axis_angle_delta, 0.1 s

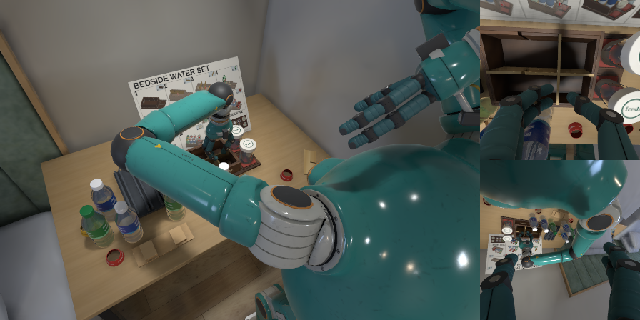R 107 92 525, 33 54 -78, -59 76 28, 126, tips 0 -75 146, 12 74 147, -12 74 147. L 472 177 102, 0 -1 -100, 16 -99 1, 20, tips 0 19 145, 12 -18 147, -12 -18 147. Base. Camera -110 411 775, 58 -32 -75, -39 -92 9

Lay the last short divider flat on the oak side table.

right position: 0.0 0.0 0.0; thumb: 0.0 0.0 0.0; index: 0.0 0.0 0.0; middle: 0.0 0.0 0.0
left position: 0.1 0.3 -1.1; rotation: 0.90 -0.26 0.35 0.5; gripper: 2.0; thumb: 0.0 -0.1 0.0; index: 0.0 0.0 0.0; middle: 0.0 0.0 0.0
base: 0.0 0.0 0.0
